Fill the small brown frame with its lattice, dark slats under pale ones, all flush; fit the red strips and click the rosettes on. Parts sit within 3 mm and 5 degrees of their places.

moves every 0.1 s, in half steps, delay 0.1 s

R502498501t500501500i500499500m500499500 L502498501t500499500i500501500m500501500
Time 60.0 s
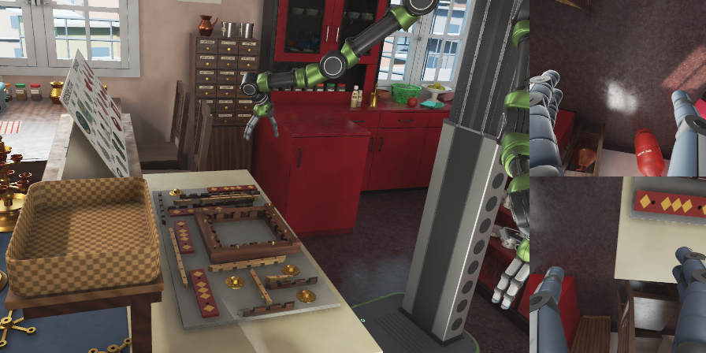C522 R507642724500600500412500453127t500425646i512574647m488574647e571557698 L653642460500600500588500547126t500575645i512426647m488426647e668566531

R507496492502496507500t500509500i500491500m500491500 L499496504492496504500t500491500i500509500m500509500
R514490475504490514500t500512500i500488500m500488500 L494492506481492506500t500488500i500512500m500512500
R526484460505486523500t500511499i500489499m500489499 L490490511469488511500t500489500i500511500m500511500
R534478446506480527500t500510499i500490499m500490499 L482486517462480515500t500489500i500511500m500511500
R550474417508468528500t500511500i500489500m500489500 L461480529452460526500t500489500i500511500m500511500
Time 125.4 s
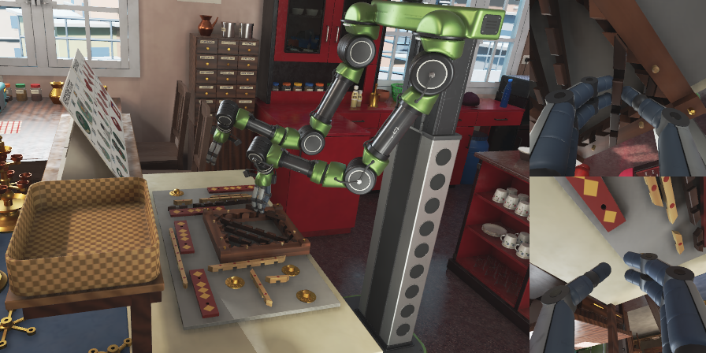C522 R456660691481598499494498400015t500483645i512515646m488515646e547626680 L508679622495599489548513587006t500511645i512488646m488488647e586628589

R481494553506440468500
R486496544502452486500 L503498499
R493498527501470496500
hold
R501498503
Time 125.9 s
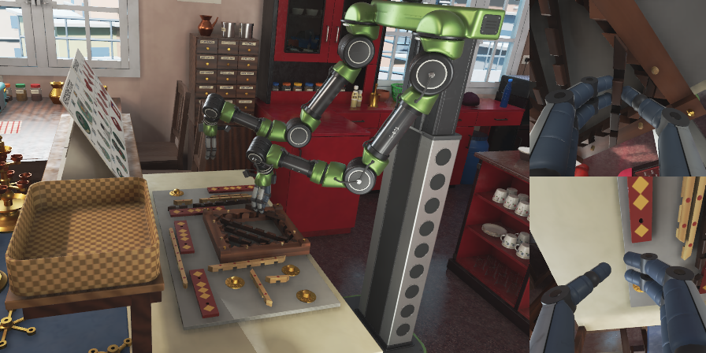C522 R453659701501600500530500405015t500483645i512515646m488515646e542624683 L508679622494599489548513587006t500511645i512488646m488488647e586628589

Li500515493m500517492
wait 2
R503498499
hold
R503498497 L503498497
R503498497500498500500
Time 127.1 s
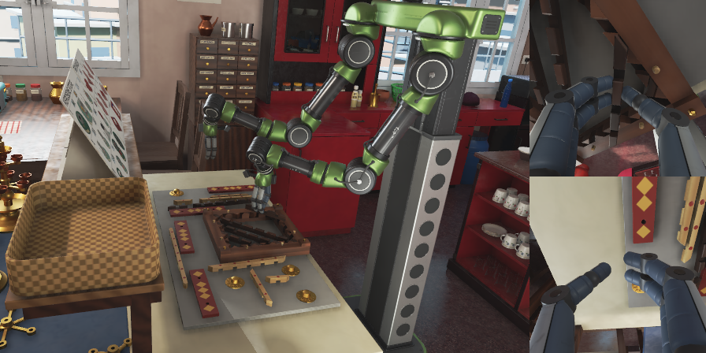C522 R453659700500600500531500405015t500483645i512515646m488515646e542624683 L508679622494599489548513587006t500511645i512488646m488488647e586628588

L503518497
L503516499
L503514499
L503512499
L503508499
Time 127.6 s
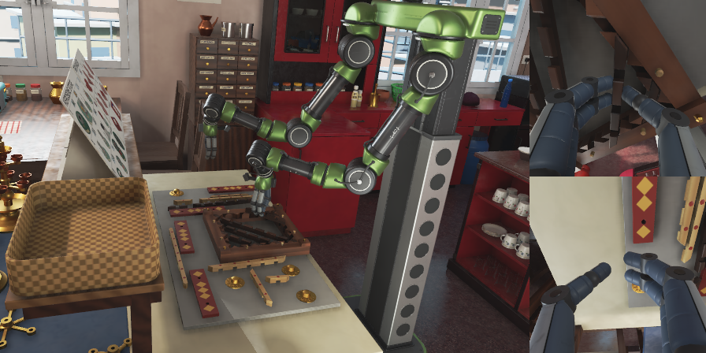C522 R453659700500600500531500405015t500483645i512515646m488515646e542624683 L509683622495599489549512587006t500512645i512488646m488489646e586628588

hold
hold
hold
L502498501500498500500
hold
L501498503
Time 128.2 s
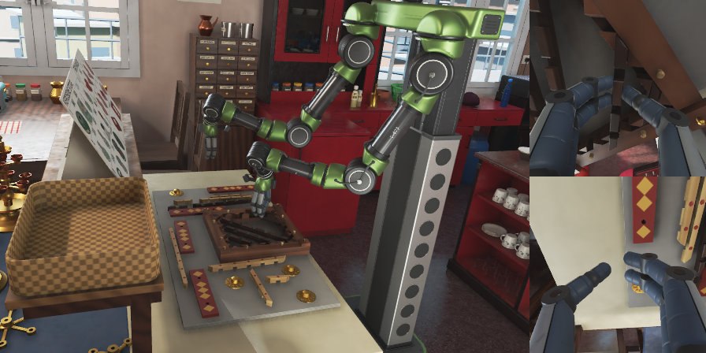C522 R453659700500600500531500405015t500483645i512515646m488515646e542624683 L508683622495599489548513587006t500512645i512488646m488489646e586628588

L501498503500498500500
hold
hold
L503500499
L503500497500502500500
hold
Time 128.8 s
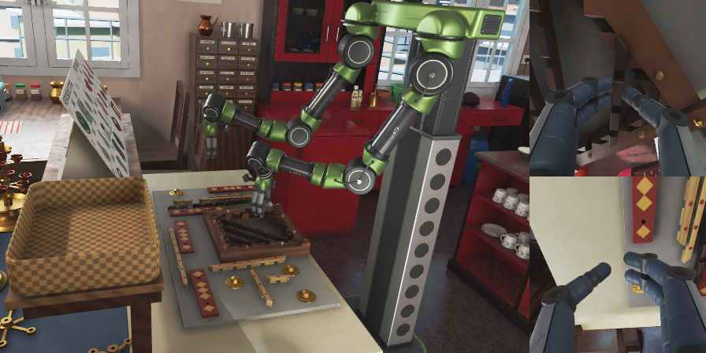C522 R453659700500600500531500405015t500483645i512515646m488515646e542624683 L508683622495599488547513587006t500512645i512488646m488489646e586628589

hold
hold
L503506499
L503514499
L503518499
L503518499
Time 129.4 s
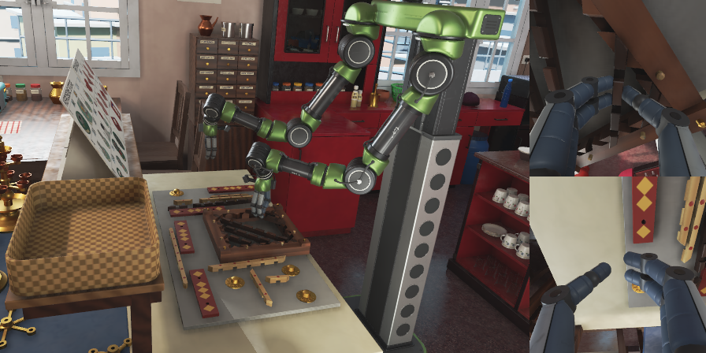C522 R453659700500600500531500405015t500483645i512515646m488515646e542624683 L509685622495599488548513587006t500512645i512488646m488489646e586628589

hold
hold
hold
hold
L503498499502500501500t500491497i500507498m500508497
Lt500501500i500501500m500501500
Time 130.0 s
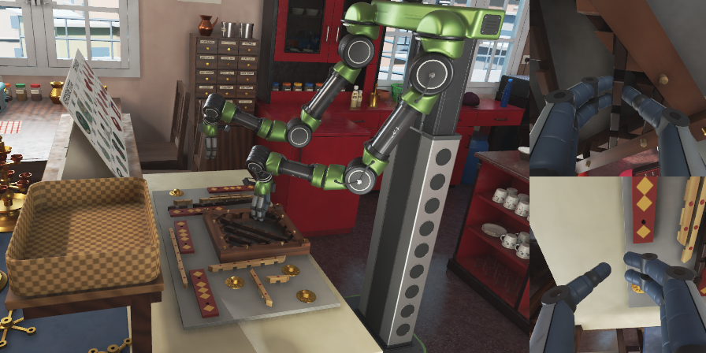C522 R453659700500600500531500405015t500483645i512515646m488515646e542624683 L509687622495599489548512587007t500512645i512488646m488488647e586628588

L503496499t500501500i500499500m500499500
L503492499t500502500i500497500m500497500
L502482501t500503499i500496499m500496499
L499472502
L488456511500492500500t500503500i500498500m500497500
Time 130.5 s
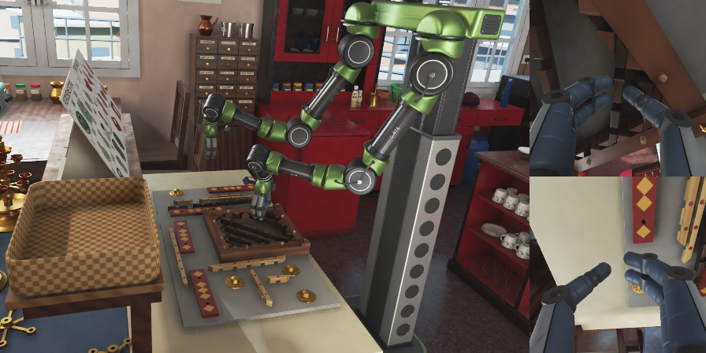C522 R453659700500600500531500405015t500483645i512515646m488515646e542624683 L509685622495599489548512587015t500516645i512484646m488485646e586628588

L474444523502482501500
L443440545506464502500i500499501
L418444566510448503500t500501500
L396450582512434502500m500499500
L389456590512428502500
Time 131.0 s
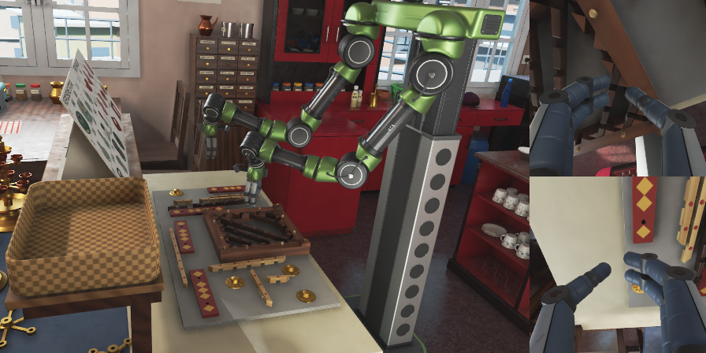C522 R453659700500600500531500405015t500483645i512515646m488515646e542624683 L494673634497600492518508598019t500518645i512483647m488483646e576623593

L391462591512428502500
L396466586510432501500
L408474575510438501500
L422480565508446501500
L438492549506456500500
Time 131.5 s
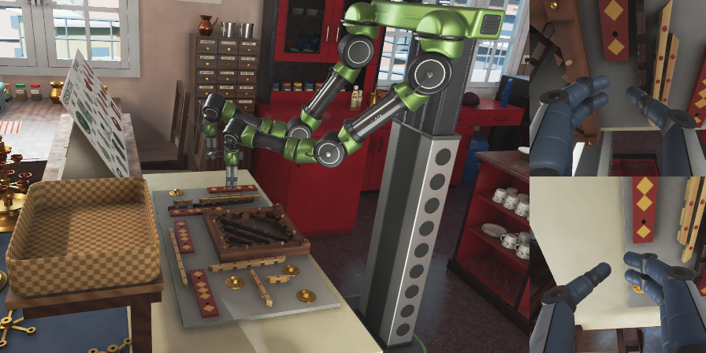C522 R453659700500600500531500405015t500483645i512515646m488515646e542624683 L473668650500600498473502596019t500518645i512483647m488482646e560609602

L454498538506468502500
L474502521504480501500
hold
hold
hold
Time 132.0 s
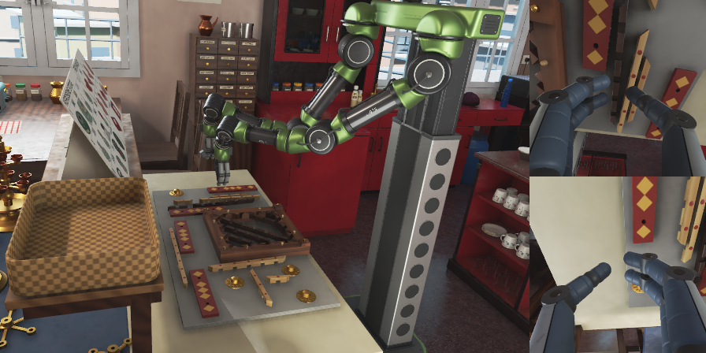C522 R453659700500600500531500405015t500483645i512515646m488515646e542624683 L469668654500600500462500593019t500518645i512483647m488482646e555603605

hold
R503502499 L503502499
R503514499e496516499 L503516499e496512501
R503534499e498534499 L503534499e496530501
R503552499e498550499 L503552499e496546501
R503560499e498554499 L503560499e496550501
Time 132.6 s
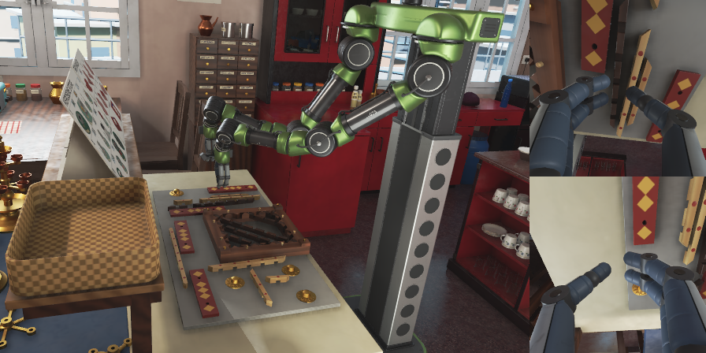C522 R453664700500600500531500405015t500483645i512515646m488515646e542628683 L469673654500600500462500593019t500518645i512483647m488482646e555607605

R501560498e498554499 L503560499e495548503
R503550499e496552499 L503550499e496550501
R503532499e494542500 L503532499e497542501
R503512499
hold
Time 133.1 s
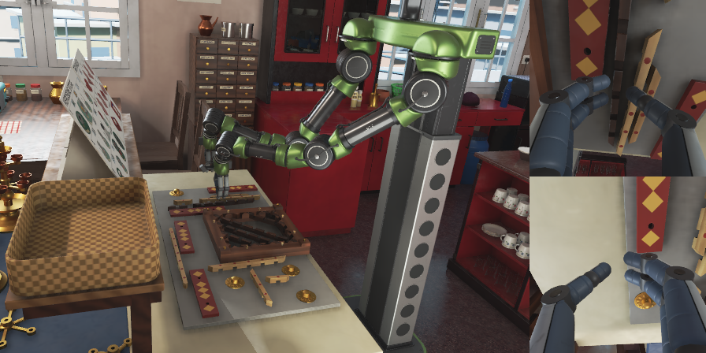C522 R453674700500600500531500405015t500483645i512515646m488515646e542638683 L468683654500600500462500593019t500518645i512483647m488482646e555617605

hold
hold
L503500499i500501500
L503512497t500498499i500502499m500502499
L505524497t500492497i500507498m500506498
L505524497t500498499i500503499m500502499
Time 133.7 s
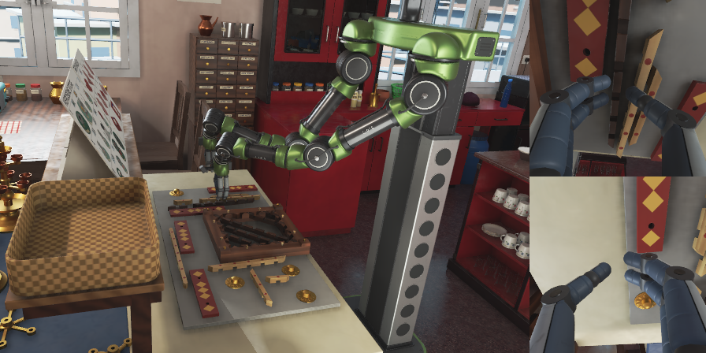C522 R453674700500600500531500405015t500483645i512515646m488515646e542638683 L469684654500600500462500593014t500516644i512485646m488484646e555617605

L505516497t500493498i500506498m500506499
L503516499499502502500t500503502i500497501m500498501
L503524499t500499500i500502500m500501500
L503522499t500504502i500496501m500497501
L503512499500500500500i500497501m500498501
